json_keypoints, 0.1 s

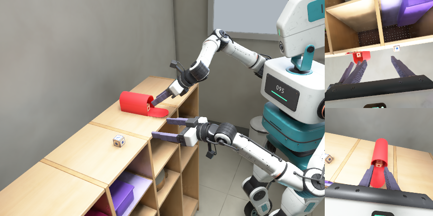R 644 -184 73, 57 -51 -64, -66 -75 0, 39. L 677 10 58, 62 -75 -22, 77 64 0, 92. Camera 869 799 639, -21 -83 -52, -96 29 -8
{"right": {"points": [575.1, -123.3, 150.0, 663.5, -162.1, 72.8, 624.5, -206.3, 72.8]}, "left": {"points": [602.5, 99.7, 84.7, 720.5, 45.6, 58.6, 634.4, -26.1, 58.2]}}

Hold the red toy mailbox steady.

{"right": {"points": [590.0, -135.9, 187.9, 691.1, -159.9, 110.1, 625.2, -233.7, 110.1]}, "left": {"points": [602.6, 99.7, 84.6, 720.6, 45.6, 58.4, 634.5, -26.1, 58.0]}}
